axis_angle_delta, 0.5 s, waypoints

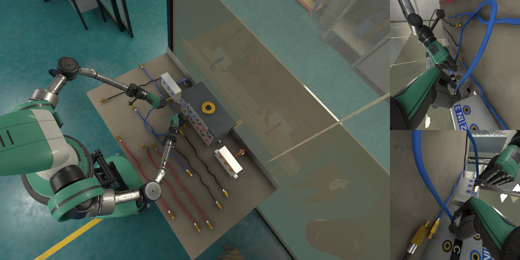R 659 -19 54, 81 -3 -59, 4 100 -1, 4, tips 15 33 124, 15 61 125, 7 44 72, -10 41 62, -22 40 56. L 618 133 99, 81 2 -59, -1 100 1, 0, tips 15 -36 124, 16 -58 125, 7 -44 64, -10 -42 57, -22 -41 52. Base. Camera 297 -464 1354, 28 25 -93, 81 -57 9

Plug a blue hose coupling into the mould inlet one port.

right position: -1.4 0.1 2.9; rotation: 0.26 0.96 -0.08 0.1; gripper: 0.8; thumb: 0.1 -0.2 0.0; index: -0.1 0.2 0.0; middle: -0.1 0.0 0.2; ring: 0.0 0.0 0.3; little: 0.0 0.0 0.2
left position: 0.0 0.0 0.0; thumb: 0.0 -0.7 -0.2; index: 0.1 0.6 -0.2; middle: 0.0 0.0 0.0; ring: 0.0 0.0 0.0; little: 0.0 0.0 0.0
